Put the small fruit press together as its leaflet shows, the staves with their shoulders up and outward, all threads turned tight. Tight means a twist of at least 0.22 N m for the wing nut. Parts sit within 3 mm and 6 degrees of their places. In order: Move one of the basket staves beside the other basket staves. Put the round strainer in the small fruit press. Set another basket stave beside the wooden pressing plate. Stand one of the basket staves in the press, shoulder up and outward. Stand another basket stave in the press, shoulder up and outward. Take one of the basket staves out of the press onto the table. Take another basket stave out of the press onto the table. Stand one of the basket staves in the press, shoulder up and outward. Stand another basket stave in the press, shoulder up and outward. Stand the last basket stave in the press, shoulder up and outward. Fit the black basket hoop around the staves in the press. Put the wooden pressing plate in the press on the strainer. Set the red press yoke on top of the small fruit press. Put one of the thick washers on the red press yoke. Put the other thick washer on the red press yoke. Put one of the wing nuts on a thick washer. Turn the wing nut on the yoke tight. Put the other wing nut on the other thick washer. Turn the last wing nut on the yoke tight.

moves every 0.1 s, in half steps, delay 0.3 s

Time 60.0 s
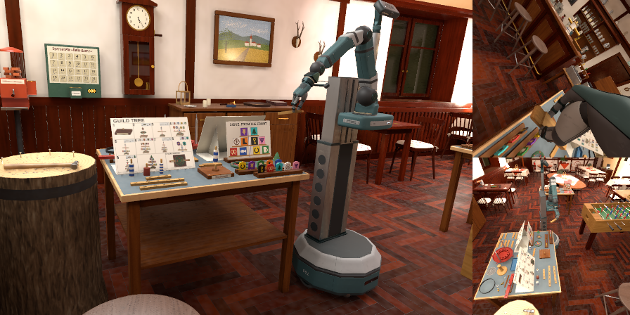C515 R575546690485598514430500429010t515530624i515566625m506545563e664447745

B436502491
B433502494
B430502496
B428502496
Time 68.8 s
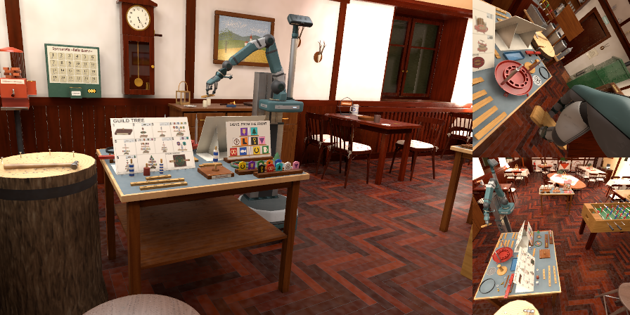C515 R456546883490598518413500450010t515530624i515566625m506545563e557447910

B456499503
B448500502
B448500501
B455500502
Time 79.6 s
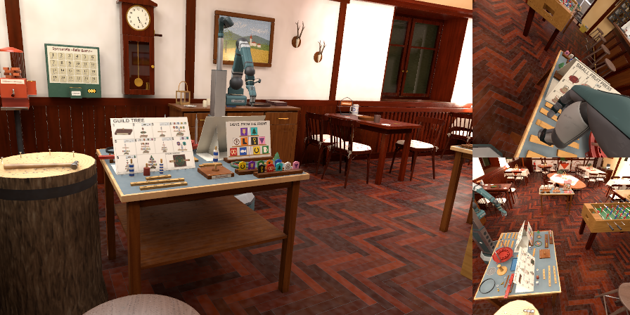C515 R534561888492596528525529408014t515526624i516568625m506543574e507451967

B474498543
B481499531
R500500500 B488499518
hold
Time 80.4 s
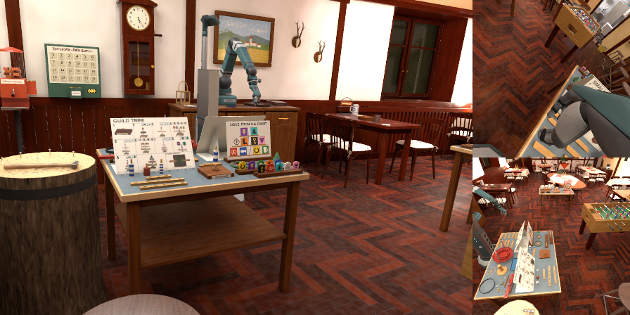C515 R539561894486596526545529416014t515526624i516568625m506543574e496451966

B463500495
B456500496
B450500497
B444500497
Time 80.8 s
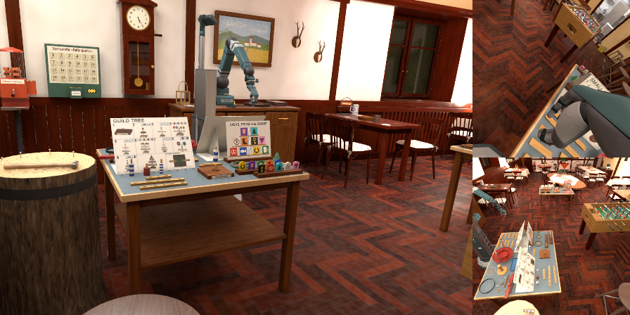C515 R530561889486596526545529416014t515526624i516568625m506543574e485451960

B439500496
B435500496
B432500496
B430500496
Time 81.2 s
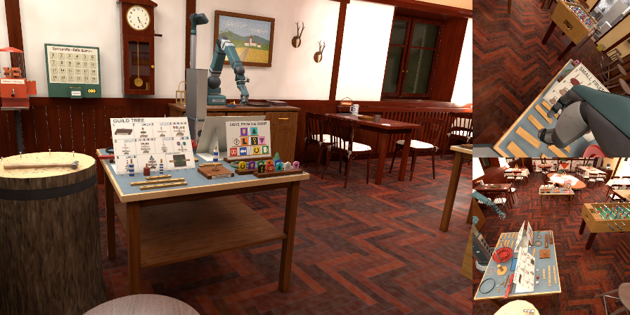C515 R510561878486596526545529416014t515526624i516568625m506543574e464451949

B429501496
B429501496
B430501498
B432500499
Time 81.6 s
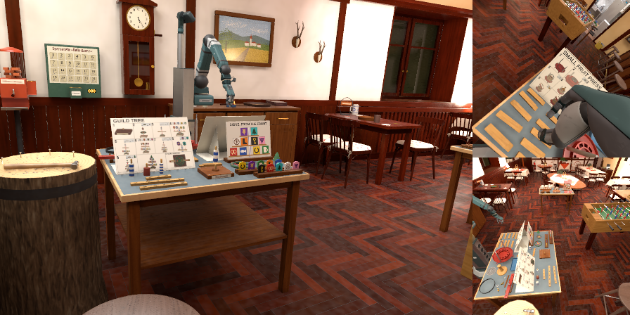C515 R484561864486596526545529416014t515526624i516568625m506543574e438451934

B435500499
B439501499
B444501498
B450500500
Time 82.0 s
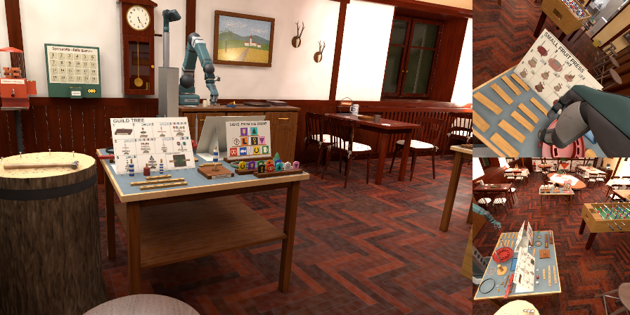C515 R457561849486596526544529415014t515526624i516568625m506543574e412451920

R503500501 B456500501
B462500500
B470500499
B479500500
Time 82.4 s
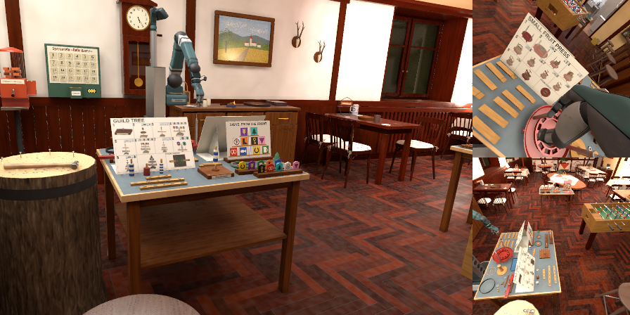C515 R436561838487596526544529415014t515526624i516568625m506543574e392451910

B488500500
B495500500
B499500493
B500500481
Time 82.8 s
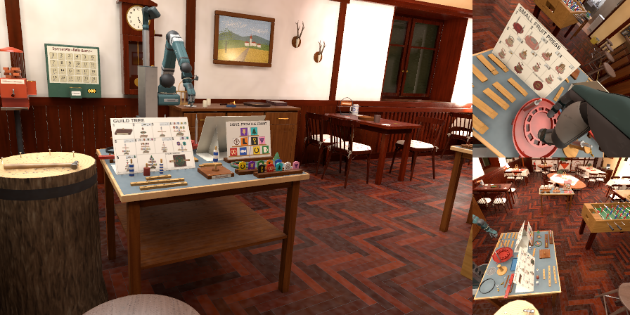C515 R425561832487596526544529415014t515526624i516568625m506543574e383451905

B500500466
R497500499 B500500453
B500500442
B500500434
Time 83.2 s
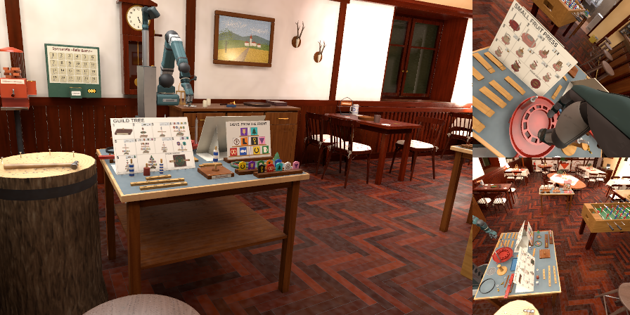C515 R421561829488596527540529413014t515526624i516568625m506543574e381451903

R499500498 B500500429
B500500426
B500500425
B500500427
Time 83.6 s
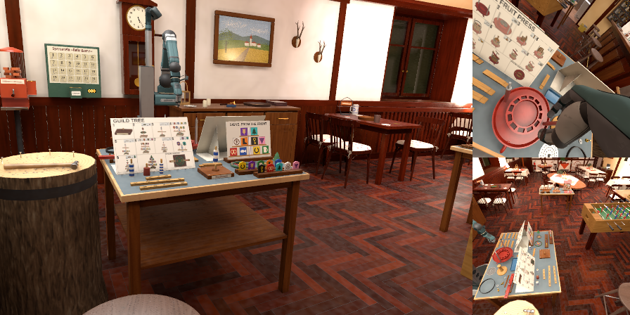C515 R401561819493596528524529408014t515526624i516568625m506543574e376451898

B500500432
B500500440
B500500450
B500500461
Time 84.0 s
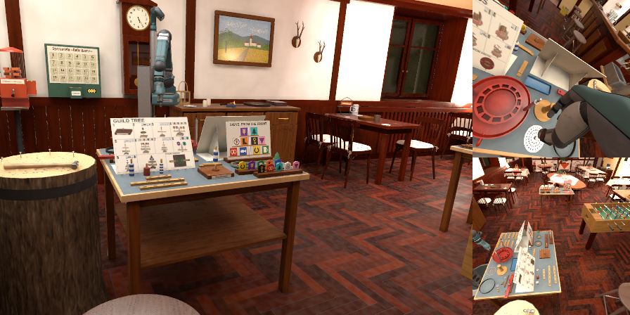C515 R376561811499596529503529404014t515526624i516568625m506543574e369451894

R501500502 B500500474
B500500488
R503500501
hold
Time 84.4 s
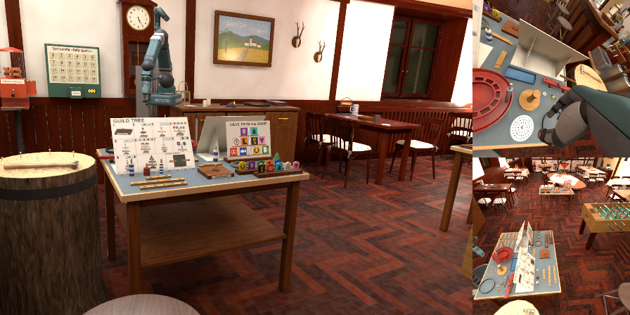C515 R359561809503596529490529405014t515526624i516568625m506543574e364451893

hold
hold
R498532501496500500500
R499566503492500502500
